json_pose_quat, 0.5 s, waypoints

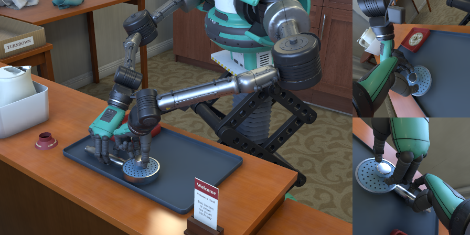R 526 194 26, 2 0 -100, 81 58 2, 19, tips 14 29 124, 21 64 125, 10 63 124, -11 42 56, -22 42 51. L 471 281 61, -1 1 -100, -14 99 1, 40, tips 15 -19 124, 24 -75 126, 6 -74 125, -10 -40 65, -22 -39 58. Base. Camera 725 1193 680, -32 -82 -47, -93 37 -1
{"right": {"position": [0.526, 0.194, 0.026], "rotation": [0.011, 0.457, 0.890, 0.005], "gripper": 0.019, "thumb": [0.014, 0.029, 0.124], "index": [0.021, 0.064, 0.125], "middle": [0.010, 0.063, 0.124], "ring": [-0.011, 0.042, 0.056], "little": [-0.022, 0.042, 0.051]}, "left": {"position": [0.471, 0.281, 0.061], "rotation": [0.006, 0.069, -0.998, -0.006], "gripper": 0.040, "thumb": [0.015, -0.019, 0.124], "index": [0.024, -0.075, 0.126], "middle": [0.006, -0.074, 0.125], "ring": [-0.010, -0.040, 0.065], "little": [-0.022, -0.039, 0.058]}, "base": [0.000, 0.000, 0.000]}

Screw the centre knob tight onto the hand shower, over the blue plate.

{"right": {"position": [0.527, 0.192, 0.013], "rotation": [0.010, 0.458, 0.889, 0.000], "gripper": 0.004, "thumb": [0.022, 0.075, 0.097], "index": [0.020, 0.039, 0.115], "middle": [0.004, 0.041, 0.113], "ring": [-0.011, 0.043, 0.056], "little": [-0.022, 0.042, 0.050]}, "left": {"position": [0.470, 0.283, 0.059], "rotation": [0.000, 0.473, -0.881, -0.008], "ring": [-0.010, -0.040, 0.066], "little": [-0.022, -0.039, 0.059]}}
